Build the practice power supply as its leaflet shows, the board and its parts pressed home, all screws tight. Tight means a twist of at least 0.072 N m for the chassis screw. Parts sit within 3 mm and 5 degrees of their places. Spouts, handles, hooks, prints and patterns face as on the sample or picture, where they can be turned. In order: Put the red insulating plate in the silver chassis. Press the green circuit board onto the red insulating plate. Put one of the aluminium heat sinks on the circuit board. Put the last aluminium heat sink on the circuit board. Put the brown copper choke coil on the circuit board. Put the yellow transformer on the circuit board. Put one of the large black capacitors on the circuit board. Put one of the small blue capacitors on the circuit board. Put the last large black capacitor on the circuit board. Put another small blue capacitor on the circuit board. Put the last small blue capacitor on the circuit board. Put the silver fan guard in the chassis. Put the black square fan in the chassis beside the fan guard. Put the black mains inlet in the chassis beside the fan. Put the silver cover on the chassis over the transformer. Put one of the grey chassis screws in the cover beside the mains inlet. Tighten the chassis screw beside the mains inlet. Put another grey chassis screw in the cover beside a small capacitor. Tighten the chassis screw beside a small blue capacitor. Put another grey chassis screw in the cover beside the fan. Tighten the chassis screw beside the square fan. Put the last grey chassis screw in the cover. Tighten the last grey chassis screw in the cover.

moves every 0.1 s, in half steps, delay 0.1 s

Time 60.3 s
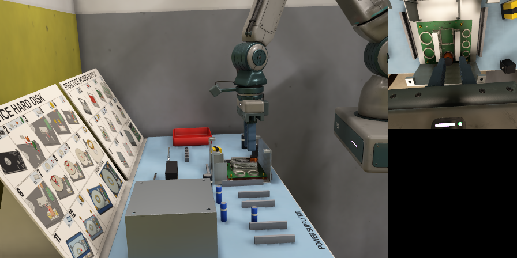C514 R532570494500600500490500600024e574437511

R424486600500472500506
R426502597500472500500
R434514583499472502505
R457526557502478501500
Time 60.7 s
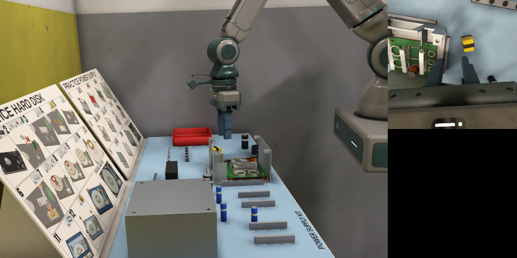C514 R517568514500600500471500596038e572441526

R479532527502488501500
R494524505
hold
hold
